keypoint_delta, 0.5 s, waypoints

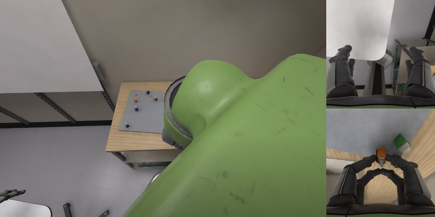R 398 730 620, 25 97 5, -21 0 98, 16, tips 18 -15 146, 18 16 146, -18 5 142, -18 -6 142. L -581 582 -71, 0 100 0, 5 0 100, 126, tips 18 74 147, 18 -74 147, -18 -74 147, -18 74 147. Base. Head -56 55. Camera 784, 0 82 57, 100 0 0

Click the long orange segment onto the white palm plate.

R490465490497501514504501486t500516492i500477489m500486492r500514492 L500500500 B500500500
